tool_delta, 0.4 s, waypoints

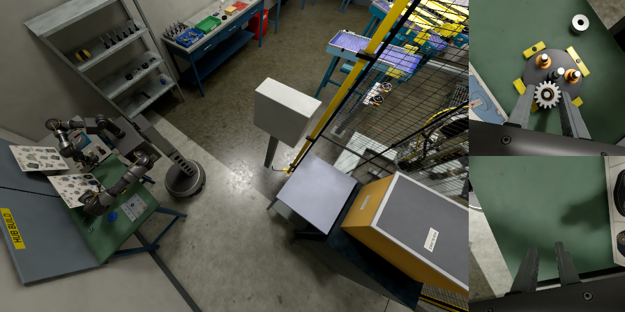R -1383 1270 553, 0 100 0, -65 0 -76, 24. L -1202 1332 327, -4 88 47, 100 1 8, 34. Base. Camera 2245, -8 90 43, 100 9 0

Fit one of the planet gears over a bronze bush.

R500500500 L492501515500500500488 B500500500
